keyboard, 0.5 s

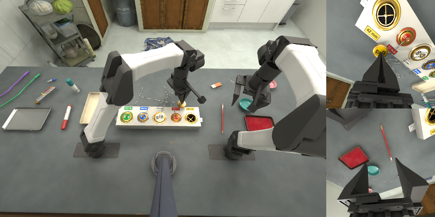R 328 485 298, -1 100 2, -93 -1 37, 75. L 91 549 366, -1 100 1, -88 0 -48, 2. Camera 629, 0 86 51, 100 0 0

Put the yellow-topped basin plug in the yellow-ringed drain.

L> d40 f5 s63 x2
